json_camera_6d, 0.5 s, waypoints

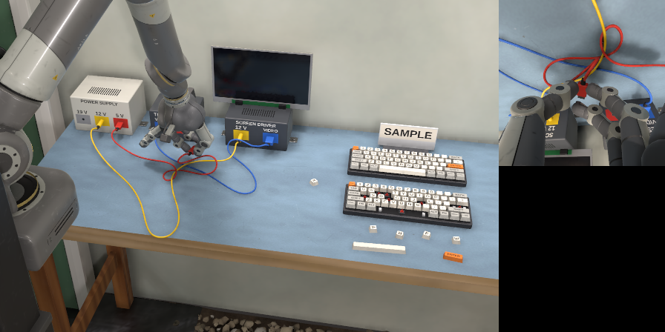R -147 -48 1660, 12 62 78, -92 -23 32, 9, tips 0 -17 177, 30 121 160, 0 16 177, -30 -4 170. Camera 1822, 0 -81 -58
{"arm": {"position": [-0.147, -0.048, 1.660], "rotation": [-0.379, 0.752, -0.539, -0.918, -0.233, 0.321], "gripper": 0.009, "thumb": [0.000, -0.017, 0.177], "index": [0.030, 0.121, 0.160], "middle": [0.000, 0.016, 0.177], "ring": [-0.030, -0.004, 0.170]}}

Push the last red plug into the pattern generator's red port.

{"arm": {"position": [-0.183, -0.059, 1.689], "rotation": [-0.109, 0.822, -0.559, -0.993, -0.070, 0.090], "gripper": 0.000, "thumb": [0.000, -0.003, 0.172], "index": [0.030, 0.121, 0.160], "middle": [0.000, -0.002, 0.169], "ring": [-0.030, -0.004, 0.170]}}
